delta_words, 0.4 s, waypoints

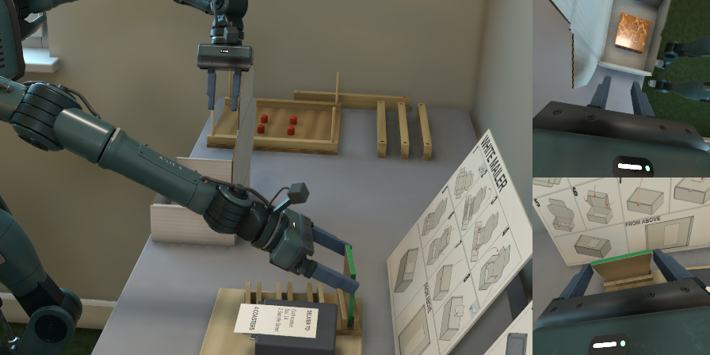R 138 676 1213, 89 46 1, 1 1 -100, 107. L -78 593 1738, -5 91 -41, -99 0 10, 36. Base. Camera 1575, 1 40 92, 100 -2 0

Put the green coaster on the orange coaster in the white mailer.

R down 1 away 1 tipaway 0 close 6 L right 0 B500500500
